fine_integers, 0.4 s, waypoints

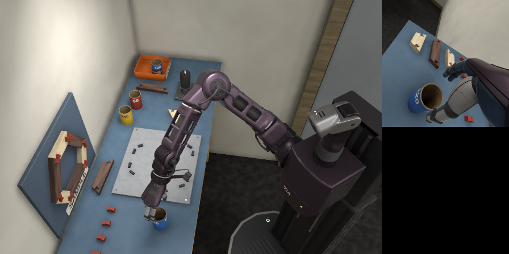R 521 -208 113, -1 0 -100, 86 50 -1, 69, tips 13 -2 105, 20 80 106, 5 80 106, -8 34 55, -18 33 50. Base. Camera 688 304 1165, -32 -56 -77, -86 50 0
52051,-20796,11316,-15663,-27200,92,6899,1281,-151,10456,2006,7980,10559,503,8036,10570,-839,3391,5530,-1795,3279,5003,0,0,0

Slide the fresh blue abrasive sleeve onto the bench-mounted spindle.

51996,-20692,5963,-15660,-27209,82,6880,1287,-143,10459,2008,7963,10561,499,8019,10570,-849,3377,5535,-1774,3281,5015,-10,-10,0
